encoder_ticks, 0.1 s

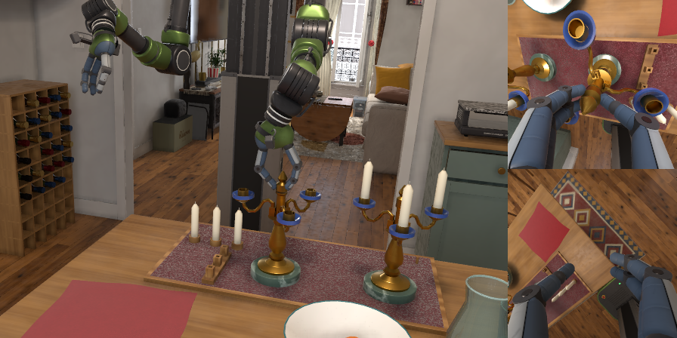R joints 21 4 117 40 -86 115, 538 -320 417, 34 -7 -94, -64 -75 -17, 51, tips 0 -35 145, 12 33 146, -12 33 146. L joints 1 39 42 28 -84 80, 667 209 252, 4 21 -98, -8 -97 -22, 17, tips 0 18 144, 12 -18 146, -12 -15 146. Torso joints 841. Base. Camera 1792 324 632, -94 -15 -30, -18 98 6
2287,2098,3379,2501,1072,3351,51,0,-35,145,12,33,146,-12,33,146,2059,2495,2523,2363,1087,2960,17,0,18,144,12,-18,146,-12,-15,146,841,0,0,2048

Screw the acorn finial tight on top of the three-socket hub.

2286,2100,3377,2500,1073,3352,51,0,-35,145,12,33,146,-12,33,146,2057,2551,2415,2283,963,2580,2,0,5,140,12,-5,141,-12,-3,141,841,0,0,2048
